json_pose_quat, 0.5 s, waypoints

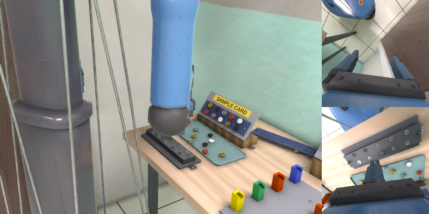R 320 -156 77, 1 -1 -100, 73 68 0, 3. L 371 341 137, 0 0 -100, 5 100 0, 94. Base. Camera -652 -490 617, 84 36 -40, 40 -92 2
{"right": {"position": [0.320, -0.156, 0.077], "rotation": [0.004, 0.401, 0.916, -0.002], "gripper": 0.003}, "left": {"position": [0.371, 0.341, 0.137], "rotation": [0.001, 0.024, 1.000, -0.002], "gripper": 0.094}, "base": [0.000, 0.000, 0.000]}

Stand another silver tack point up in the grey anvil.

{"right": {"position": [0.273, -0.140, 0.049], "rotation": [0.001, 0.393, 0.920, 0.000], "gripper": 0.000}, "left": {"position": [0.371, 0.341, 0.136]}}
